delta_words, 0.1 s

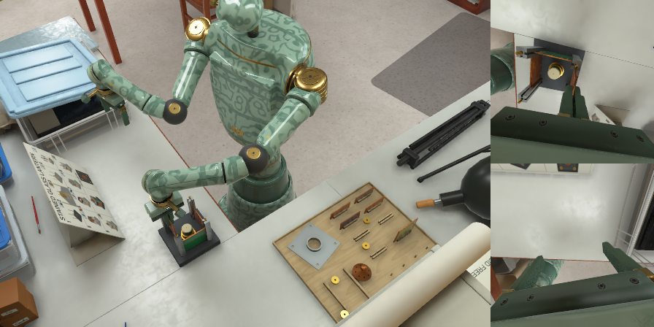R -530 1101 1162, 0 100 0, -77 0 64, 110. L -279 1158 713, 0 100 0, -83 0 -56, 2. Base. Camera 2142, -2 77 64, 100 2 0

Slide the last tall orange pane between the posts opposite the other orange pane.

R right 0 L down 42 tipaway 0 close 2 B500500500
